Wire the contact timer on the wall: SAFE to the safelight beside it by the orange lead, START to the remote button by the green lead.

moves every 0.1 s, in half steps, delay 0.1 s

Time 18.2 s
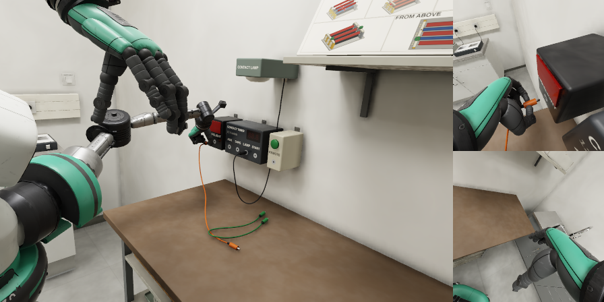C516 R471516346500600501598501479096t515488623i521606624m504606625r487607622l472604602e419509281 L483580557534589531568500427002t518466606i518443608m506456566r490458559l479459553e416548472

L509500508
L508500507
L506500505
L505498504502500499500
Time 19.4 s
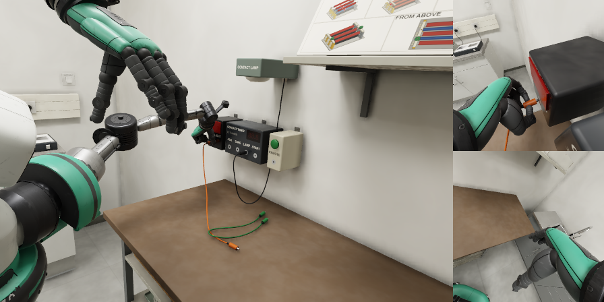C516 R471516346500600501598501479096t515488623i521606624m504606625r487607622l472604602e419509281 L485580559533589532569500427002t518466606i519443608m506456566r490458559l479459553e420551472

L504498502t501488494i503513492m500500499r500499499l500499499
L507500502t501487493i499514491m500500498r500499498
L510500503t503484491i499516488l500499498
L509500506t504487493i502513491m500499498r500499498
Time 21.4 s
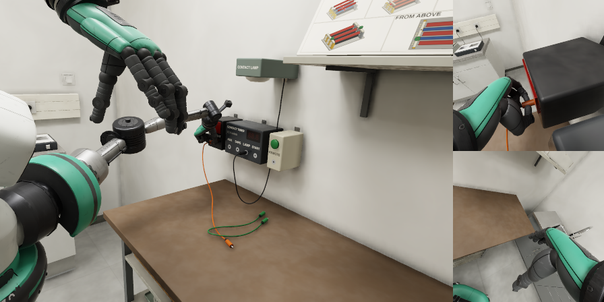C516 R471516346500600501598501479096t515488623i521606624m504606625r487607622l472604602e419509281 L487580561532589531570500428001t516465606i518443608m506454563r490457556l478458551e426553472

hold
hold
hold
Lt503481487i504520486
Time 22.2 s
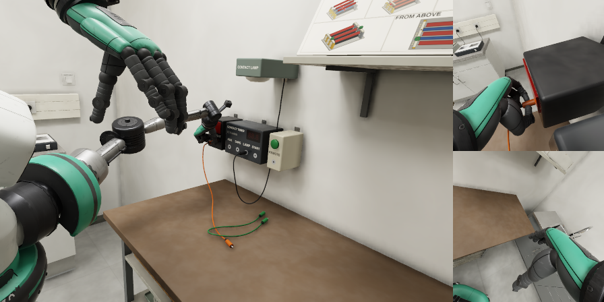C516 R471516345500600501598501479096t515488623i521606624m504606625r487607622l472604602e419509281 L487580561532589531570500428003t516466606i518441608m506454563r490457556l478458551e426553472

Lt500502500i500499500
Lt500506500i499494499m500501502r500501501l500501501
Lt501507501i499493499m500501505r500501502
Lt501503501m500500506r500502506l501502505
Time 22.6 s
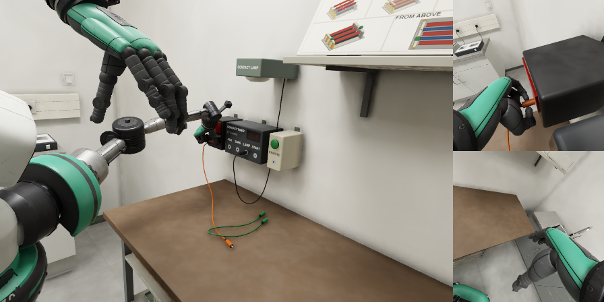C516 R471516346500600501598501479096t515488623i521606624m504606625r487607622l472604602e419509281 L487580561532590531570500428011t516472606i518436607m506455565r490458557l478459552e426553472

Li500499500m500500506r500501504l501501503
L499494498t500501500i499498500m500500505l501502503
L493480490m500501504r500500502l500501504
L483464477i500498500m500501503
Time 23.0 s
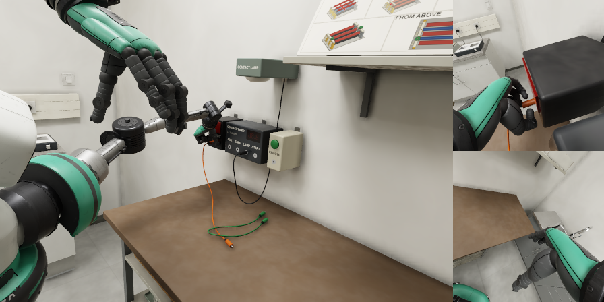C516 R471516346500600501598501479096t515488623i521606624m504606625r487607622l472604602e419509281 L487579560532590531570500428014t517474606i517433607m506456572r490459562l479461556e425552472

L474460455r500500502
L467468432500504500500r500500502l501500502
L469484408500514500500r500500502e397460492
L478502392500526500500r500500502
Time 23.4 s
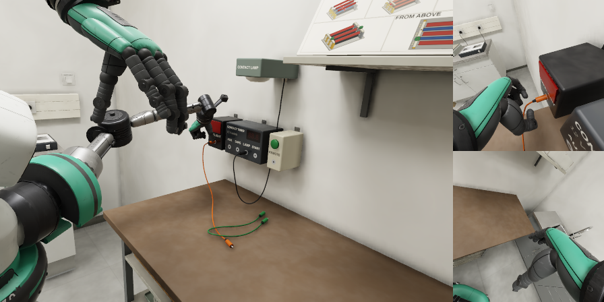C516 R471516346500600501598501479096t515488623i521606624m504606625r487607622l472604602e419509281 L481573547533589531567501426015t517474606i517432607m506457574r490459564l479461560e409546472

L489516384498540501500
L500524383498550501500r500501501
L508530387497556500500
L516532394497558500500
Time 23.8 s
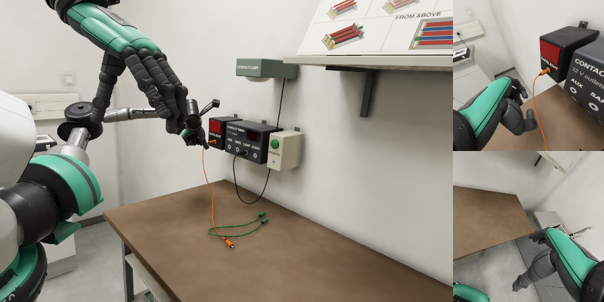C516 R471516346500600501598501479096t515488623i521606624m504606625r487607622l472604602e419509281 L480578524541589519541501409015t517474606i517432607m506457574r490460566l479461560e389543468

L521530400497560500500
L523530406498562501500
L525532412500562500500
L527534415500562500500
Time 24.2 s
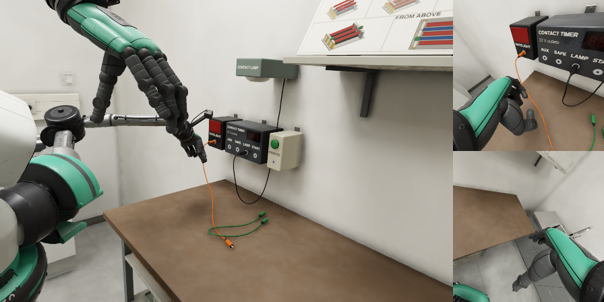C516 R471516346500600501598501479096t515488623i521606624m504606625r487607622l472604602e419509281 L485585504545589500500500400015t517474606i517432607m506457574r490460566l479461560e379547465

L530534416497560500500
L530536416497560500500
L531538417499560498500
L534542418499560498500
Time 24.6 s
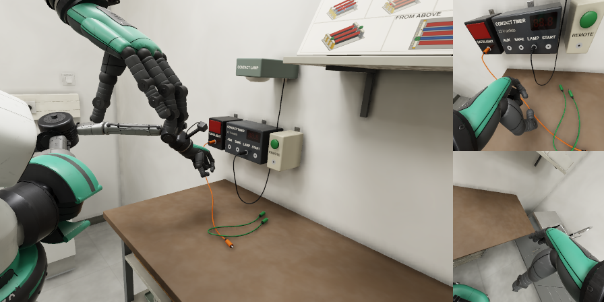C516 R471516346500600501598501479096t515488623i521606624m504606625r487607622l472604602e419509281 L491592486542589481459500409015t517474606i517432607m506457574r490460566l479461560e375552465

L537548413498560501500
L539554411498558501500
L541562410499556498500
L540568413499550498500
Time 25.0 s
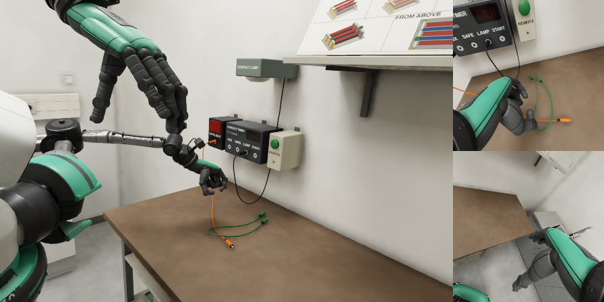C516 R471516346500600501598501479096t515488623i521606624m504606625r487607622l472604602e419509281 L498603467531589465426499433015t517474606i517432607m506457574r490460566l479461560e380557469

L536574421499540498500
L532578432500530500500e548520522
L522576449500516500500
L513568468
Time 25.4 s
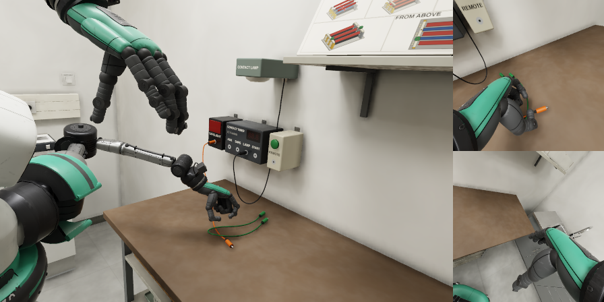C516 R471516346500600501598501479096t515488623i521606624m504606625r487607622l472604602e419509281 L505619453522588459413499451015t517474606i517432607m506457574r490460566l479461560e390560473

L505556484
L501540492500500500500
L500522497
hold
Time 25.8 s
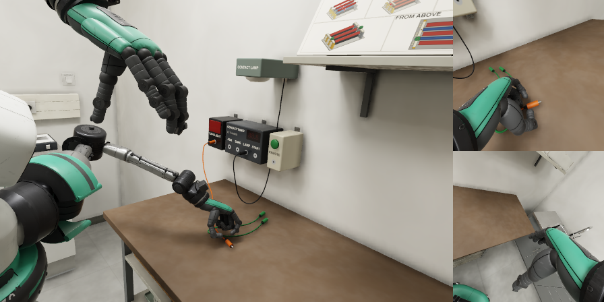C516 R471516346500600501598501479096t515488623i521606624m504606625r487607622l472604602e419509281 L505628450522588459413499451015t517474606i517432607m506457574r490460566l479461560e393561474

hold
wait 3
L498498501
hold
hold
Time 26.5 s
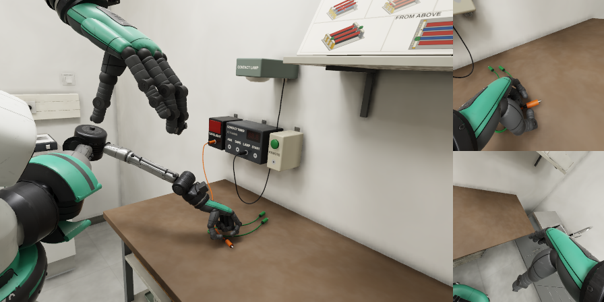C516 R471516346500600501598501479096t515488623i521606624m504606625r487607622l472604602e419509281 L505628451522588459413499451015t517474606i517432607m506457574r490460566l479461560e393561474

hold
L502500499t501499500
L503502498500502500500t500497499i500503499m500500499r500500499l500499499
L505504496t501498500i500502500m500500501r499500500
L504506495500504500500t500499500i500501500m500500501
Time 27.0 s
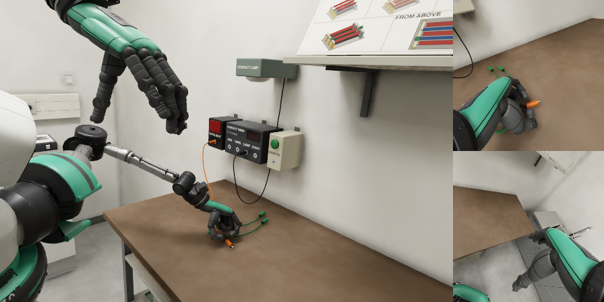C516 R471516346500600501598501479096t515488623i521606624m504606625r487607622l472604602e419509281 L506628450522588459412499452012t517472606i517434607m506457574r490460565l479461559e394561474

L504506495t500497499i500503499m500500499r500499499l500500499
L504504495499504498500t500501500i500501500m499500500r500500501l500500501
L505504496t500498500i500503500m500500499r501500500l500501500
L504508499t500501501i500500501m500500501r500500501l500500501
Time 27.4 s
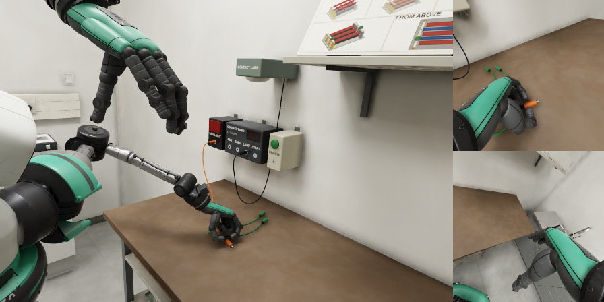C516 R471516346500600501598501479096t515488623i521606624m504606625r487607622l472604602e419509281 L507629449522588458411500454010t517471606i518435607m506457574r490460566l478461559e395561475

L503510500t500498500i500502500m500499500r500500499l501500500
L503510500t500501500i500499500m500500501r500500501
L503510500
L504510502
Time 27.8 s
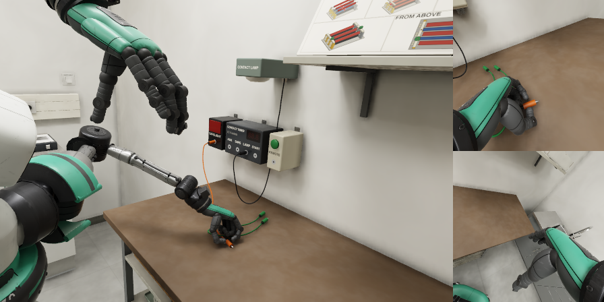C516 R471516346500600501598501479096t515488623i521606624m504606625r487607622l472604602e419509281 L507631449522588458411500454010t517471606i518435607m506457574r490460566l479461559e396562475

L504510502
L503510500
L503510500
L504510502
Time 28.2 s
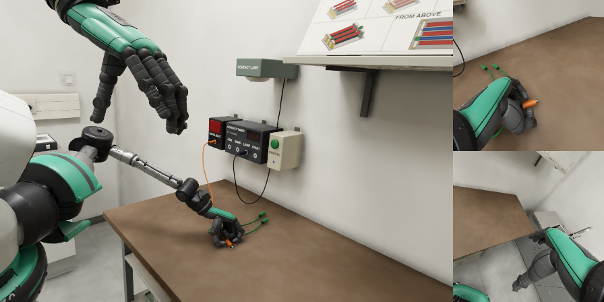C516 R471516346500600501598501479096t515488623i521606624m504606625r487607622l472604602e419509281 L508633449522588458411500454010t517471606i518435607m506457574r490460567l479461560e398562475

L501512502
L500500500i500500501r500500499
Lt499500501
hold
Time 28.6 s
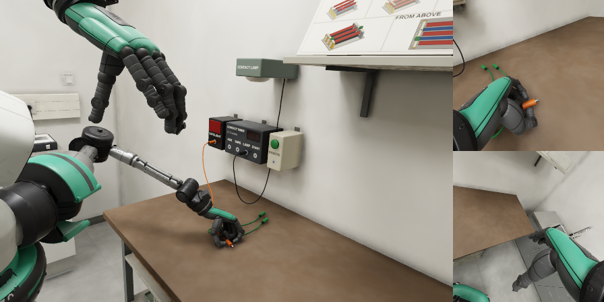C516 R471516346500600501598501479096t515488623i521606624m504606625r487607622l472604602e419509281 L508633450522588458411500454010t518471606i518435608m506457574r490460566l479461559e398562475

hold
hold
Li499499500
Lt500497500i500503500
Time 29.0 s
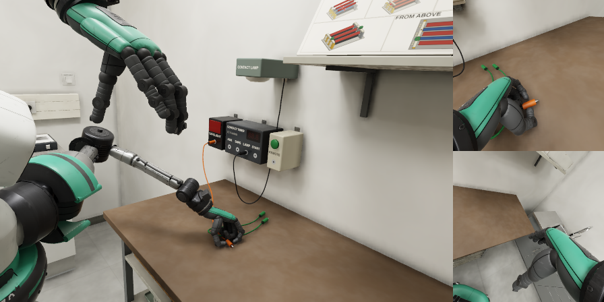C516 R471516346500600501598501479096t515488623i521606624m504606625r487607622l472604602e419509281 L508633450522588458411500454010t518471606i518435608m506457574r490460566l479461559e398562475

L501500502t500495500i501505500
hold
Li501505500
Lt499499500i500505500
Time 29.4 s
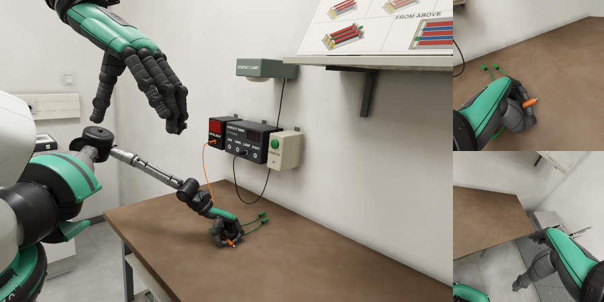C516 R471516346500600501598501479096t515488623i521606624m504606625r487607622l472604602e419509281 L508633450522588458411500454003t518467606i519440608m506457574r490460566l479461559e398562475

Lt500502500i500501500
Lt500498499i500504498m500500499l500500499
Lt501494497i501506496m500500497r500500497l500500497
Lt500492497i501507496
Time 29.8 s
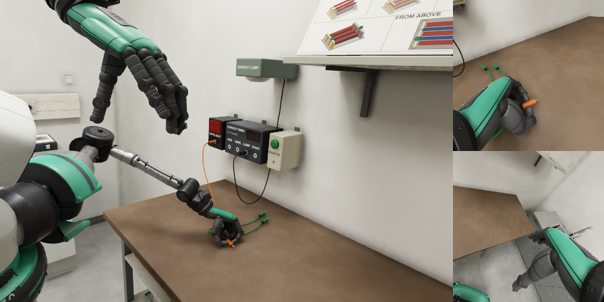C516 R471516346500600501598501479096t515488623i521606624m504606625r487607622l472604602e419509281 L508633450522588458411500454002t518467606i518443607m506457573r490460565l479461558e398562475

L499490498t500494498i501506498m500500497r500500497l501500497
L499478498t500497499i501504499m500500497r500500497
L500464500m500500497r500500497l500500498
L498458501m500500497l500499498
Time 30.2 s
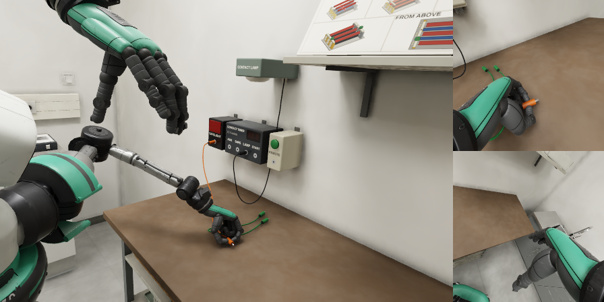C516 R471516346500600501598501479096t515488623i521606624m504606625r487607622l472604602e419509281 L508630450522588458411500454002t517466606i519443608m506457569r491460561l479461555e397561475

L500460500m500500497r500499498
L499468498m500499498l500499499
L499482498
Lr499499499
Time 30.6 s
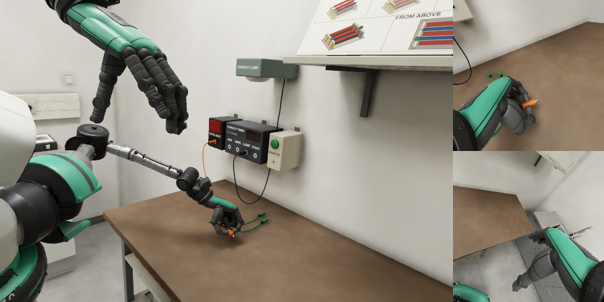C516 R471516346500600501598501479096t515488623i521606624m504606625r487607622l472604602e419509281 L508623450522588458411500454002t517466606i519443608m506456566r491459559l479459553e395560474

hold
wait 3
L502500499
hold
hold
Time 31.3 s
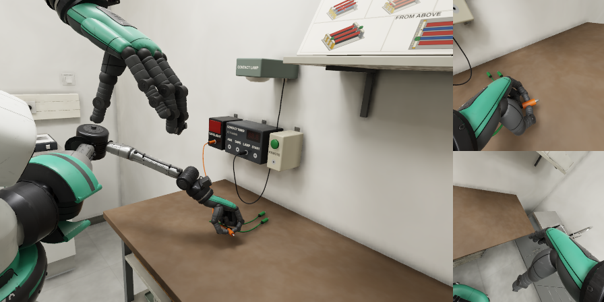C516 R471516346500600501598501479096t515488623i521606624m504606625r487607622l472604602e419509281 L508623449522588458411500454002t517466606i519443608m506456566r490459559l479459553e395560475

hold
L502478503500492500500
L506454508501484502500
L508432514500476503500
L508420521498468504500e500504500
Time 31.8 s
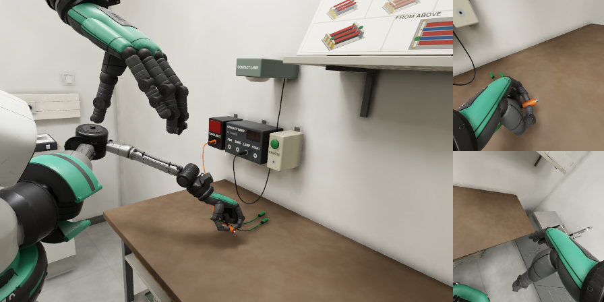C516 R471516346500600501598501479096t515488623i521606624m504606625r487607622l472604602e419509281 L509618451524588460415499448002t517466606i519443608m506456566r490459559l479459553e394560474

L508410534496456505500r500499500
L506406548495446506500t500496498i500505497m500500499r500499499
L498414558494442505500t501495498i501506497m500500498l500499499
L492424566494442505500t501494497r500499498l500499498
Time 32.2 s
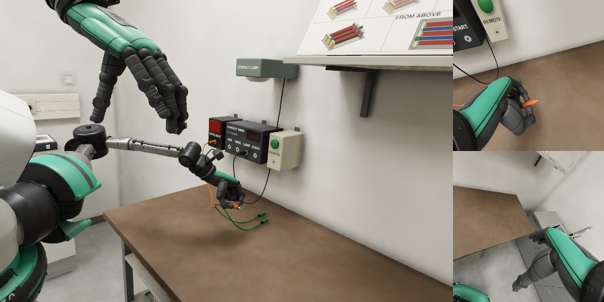C516 R471516346500600501598501479096t515488623i521606624m504606625r487607622l472604602e419509281 L511600459532588466436494424002t517466606i518443608m506456565r490458558l479459553e396560475

L485434571494442505500i501507497m500499498
L481444571494442505500t501493497i501508496
L478454571492444503500r500499499
L475460571492444503500
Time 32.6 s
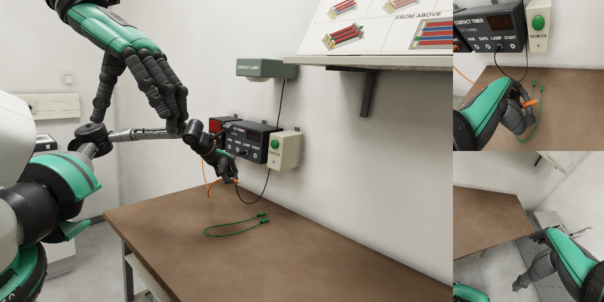C516 R471516346500600501598501479096t515488623i521606624m504606625r487607622l472604602e419509281 L508587473542588477472488405002t518466606i518443608m506455563r490457557l478458551e398558475

L471466571492442503500
L468470571493442500500
L468474571493442500500
L468478571492442499500e520502503
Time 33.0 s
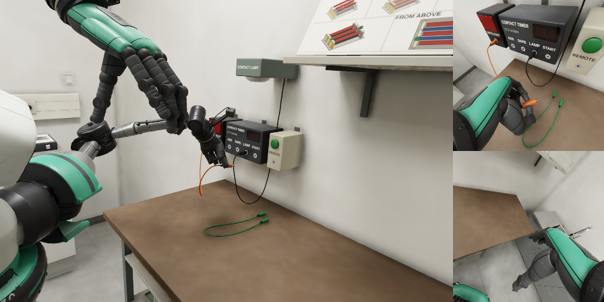C516 R471516346500600501598501479096t515488623i521606624m504606625r487607622l472604602e419509281 L502580488548587490511482402002t518466606i518443608m506455563r490457556l478458551e401557475

L469484573492444499500
L473486577493444498500
L481494586494446499500t500494497i501506496
L495502591495452496500t500493497i501507496
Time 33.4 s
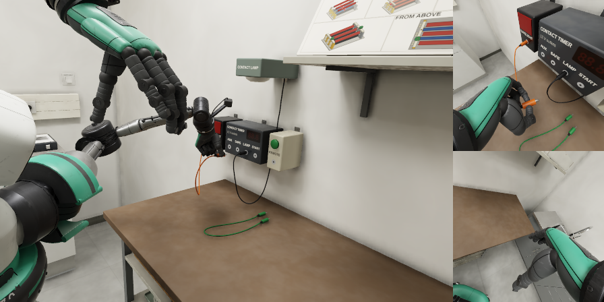C516 R471516346500600501598501479096t515488623i521606624m504606625r487607622l472604602e419509281 L496576505550587504548476416002t518466606i518443608m506455563r490457556l478458551e406557475

L511510582496470498500
L524514567t501493497
L527514547501498502500
L525512531
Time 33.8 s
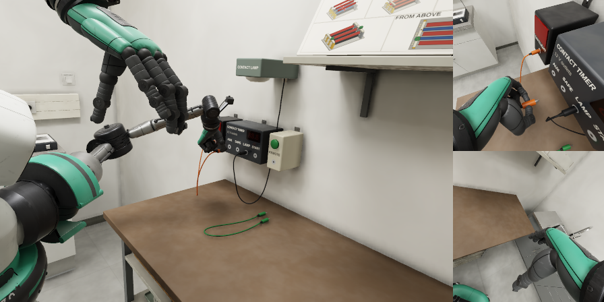C516 R471516346500600501598501479096t515488623i521606624m504606625r487607622l472604602e419509281 L499578521549586511562474426002t517466606i518443608m506455563r490457556l478458551e415560475

L516506515
L506502505502500499500t501494497i501506497
Lt501496498i501504498
L499498498t501497498m500501501r500501501
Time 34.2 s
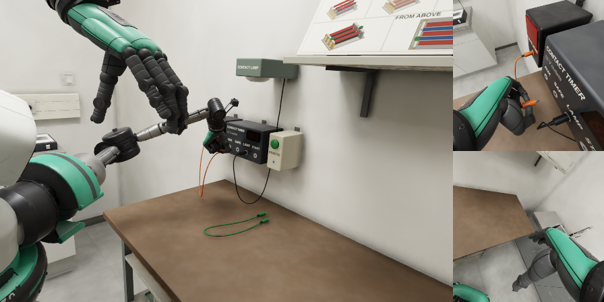C516 R471516346500600501598501479096t515488623i521606624m504606625r487607622l472604602e419509281 L502580524549586511563474426002t517466606i518443608m506455563r490457556l478458551e418562475

Lt501497499m500501502l501501501
Lr500501502
Ll500500501
L499496498
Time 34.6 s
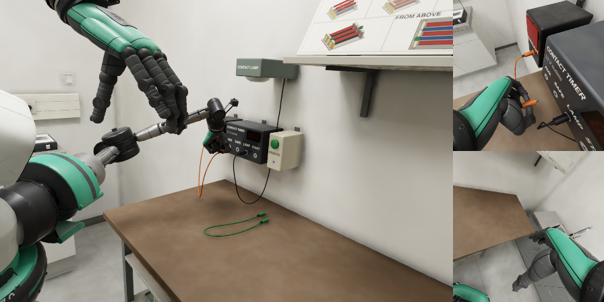C516 R471516346500600501598501479096t515488623i521606624m504606625r487607622l472604602e419509281 L502580523549586512563474426002t517466607i519443608m506456565r490458558l479459552e418561475

hold
L500498500
hold
hold
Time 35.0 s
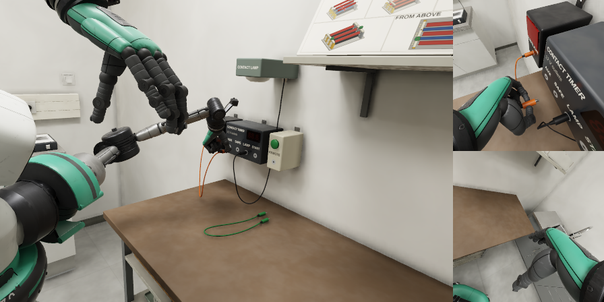C516 R471516346500600501598501479096t515488623i521606624m504606625r487607622l472604602e419509281 L502579523549586512563474426002t517466607i519443608m506456565r490458558l478459553e418562475

hold
L510500507500502500500
L520502517
L525504521500502500500
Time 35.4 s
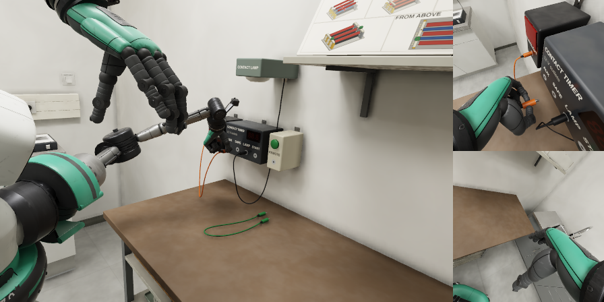C516 R471516346500600501598501479096t515488623i521606624m504606625r487607622l472604602e419509281 L504579525549586511562474426002t517466607i519443608m506456565r490458558l478459553e421563475

L524504519500502500500t500496498m500500501l501501501
L519502516t500497498
L514500512
L510498510
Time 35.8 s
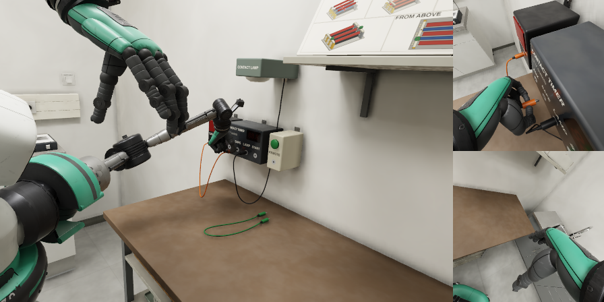C516 R471516346500600501598501479096t515488623i521606624m504606625r487607622l472604602e419509281 L508580528549586510561474425002t517466606i519443608m506456566r490458558l479460553e428567474

L509500508
L508500507
L508500504
L506498505
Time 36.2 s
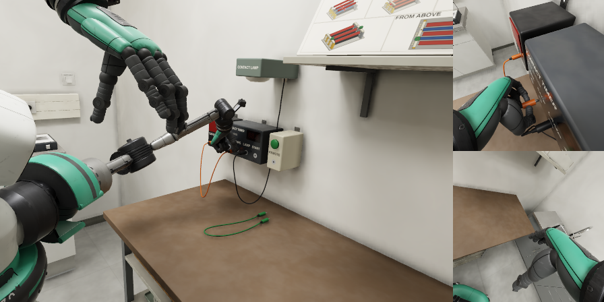C516 R471516346500600501598501479096t515488623i521606624m504606625r487607622l472604602e419509281 L510580530549586510561474425002t517466606i519443608m506456566r490458558l479460553e432569473

L505500504
L504500502
hold
Lt501496498i501505497m500500499l500499499
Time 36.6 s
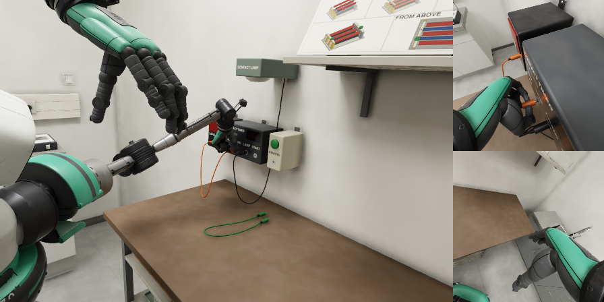C516 R471516346500600501598501479096t515488623i521606624m504606625r487607622l472604602e419509281 L510580531550586511561474425002t517466606i519443608m506456566r490458558l479460553e433570472

Lt501495498i501506497r500499499
Lm500499498r499499498l500499498
Lt501491496i501509495l500500499
L502500499498498501500t502483490i503517489m500500501r500501500l500500501
L503498498498496504500t504475483i506524482m500501501r500500501l500500501
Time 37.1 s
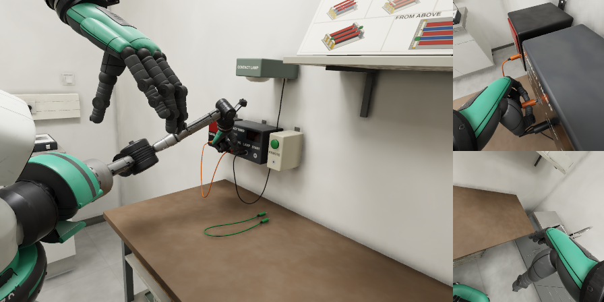C516 R471516346500600501598501479096t515488623i521606624m504606625r487607622l472604602e419509281 L510580531550586511561474425002t517466606i518443608m506455564r490457557l478459552e434570472

L507500500498496504500t505474482i506525480m500500499r500499500l501500500
L510500503t505473482r500499499l500500499
L511500504t505474482
L512502506r500500499
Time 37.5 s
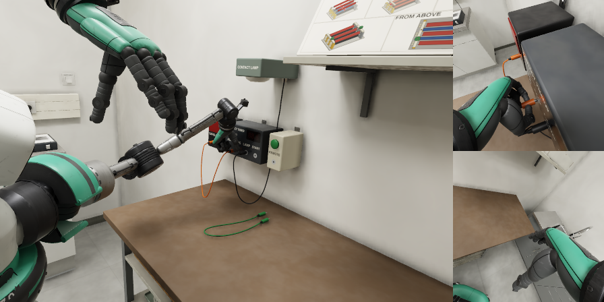C516 R471516346500600501598500479096t515488623i521606624m504606625r487607622l472604602e419509281 L511580531548587511563474427000t517464606i518443608m506455563r490457557l478459552e439572470

L514502505
L515502507
L515502507
L518502507
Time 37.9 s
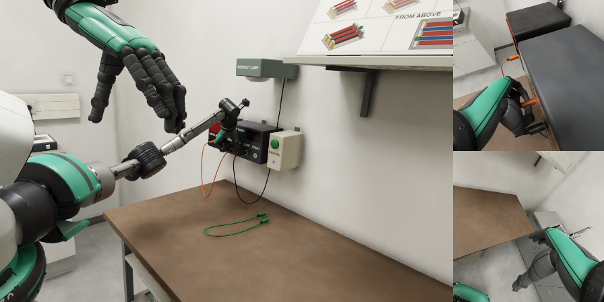C516 R470516345500600501598500479096t515488623i521606624m504606625r487607622l472604602e419509281 L512580532548587511564474427000t516464605i518443608m506455563r490457556l478459551e442572469

L519504509
L504504502500500500500
L504504499
hold
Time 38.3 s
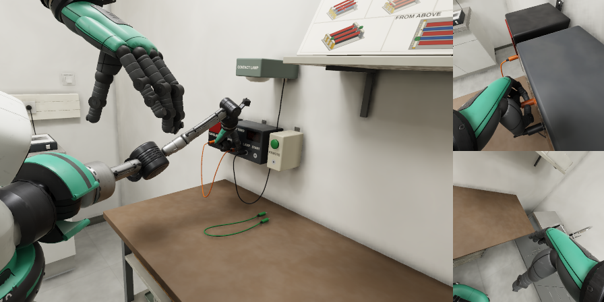C516 R470516345500600501598500479096t515488623i521606624m504606625r487607622l472604602e419509281 L512580532548587511564474428000t516464605i518442608m506455563r490457556l478459551e442572469

L506504501500502500500
hold
hold
L505504496500502500500
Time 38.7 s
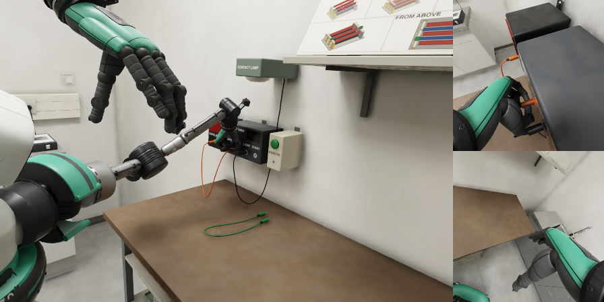C516 R471516345500600501598500479096t515488623i521606624m504606625r487607622l472604602e419509281 L512580532548587511564474427000t516463605i518442608m506455563r490457556l478459551e442572469

L502502493
hold
L502502496
hold
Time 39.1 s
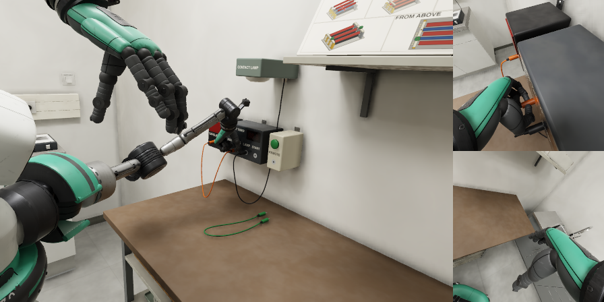C516 R471516346500600501598501479096t515488623i521606624m504606625r487607622l472604602e419509281 L512580532548587511563474427000t517463605i518442608m506455563r490457556l478459551e440572470

hold
L502500499500500500500
hold
hold
hold
L500500500
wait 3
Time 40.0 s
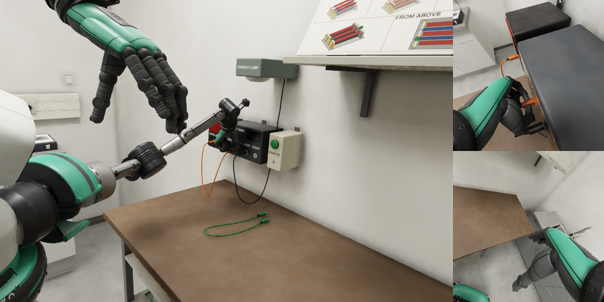C516 R471516346500600501598501479096t515488623i521606624m504606625r487607622l472604602e419509281 L512580532548587511563474427000t517464605i518443608m506455563r490457556l478459551e440572470

Lt503476483i506525481m500500499r500500499
Lt501487493i503514493
Lt501500500i500501500m500500501r500500501
Lt500501500i500499500m500500501r500500501
L502500499t500501500i500499500
Lt500502499i500499499
Lt500504501i500498500
Lt500507501i499494499m500501504r500501502l501501503
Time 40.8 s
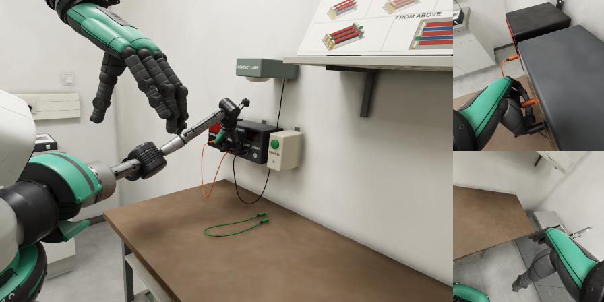C516 R471516346500600501598501479096t515488623i521606624m504606625r487607622l472604602e419509281 L512580532548587511563474427005t517467605i518439608m506455563r490457557l478459551e440572470

Lt500504501i499494499m500501507r500502506l500501503
Li500497499m500501507r500501504
Li500499500m500500506r500500504l501502503
L492490493t500503500i500498500r500500502l501502503
